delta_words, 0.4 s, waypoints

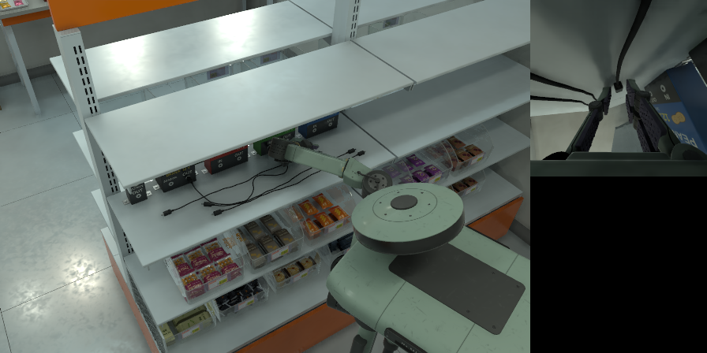R 207 1227 1499, 59 55 59, -49 -34 80, 24. Base. Camera 1251, 1 67 74, 100 -1 0

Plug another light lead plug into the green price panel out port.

R right 0 ccw 1 close 24
